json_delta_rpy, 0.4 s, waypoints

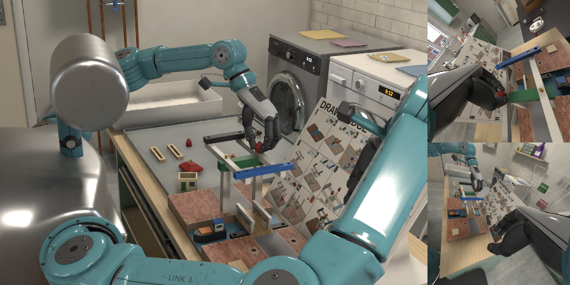R 507 -275 292, -26 27 -93, 71 71 0, 32, tips 15 23 124, 21 70 125, 4 70 125. L 556 144 188, 0 1 -100, -50 87 1, 11, tips 15 -34 124, 21 -60 125, 4 -60 125. Base. Camera 45 -857 673, 34 85 -39, 93 -37 1

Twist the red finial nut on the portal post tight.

{"right": {"position": {"x": 0.0, "y": -0.5, "z": -0.2}, "thumb": {"thumb_x": 0.2, "thumb_y": 0.5, "thumb_z": 0.0}, "index": {"index_x": 0.0, "index_y": -0.6, "index_z": 0.0}, "middle": {"middle_x": 0.0, "middle_y": -0.1, "middle_z": 0.0}}, "left": {"position": {"x": 1.2, "y": 0.1, "z": -0.1}, "rotation": {"roll": -0.2, "pitch": 0.2, "yaw": -49.5}, "grip": 0.00, "thumb": {"thumb_x": 0.3, "thumb_y": -12.6, "thumb_z": -4.0}, "index": {"index_x": -1.0, "index_y": 7.6, "index_z": -2.5}, "middle": {"middle_x": -0.5, "middle_y": 3.4, "middle_z": -0.8}}}
